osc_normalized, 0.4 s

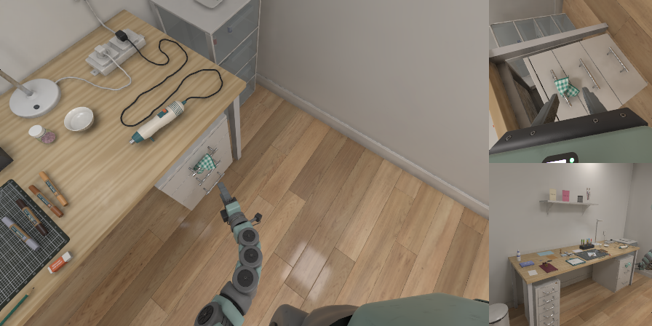R 457 -156 539, 83 -38 -42, -32 29 -90, 55. Base. Camera 254 -44 1401, 22 -29 -93, -79 -61 0

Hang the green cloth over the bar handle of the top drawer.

[0.114, -0.021, -0.058, 0.099, -0.239, -0.221, 0.32, 0.000, 0.000, 0.000]
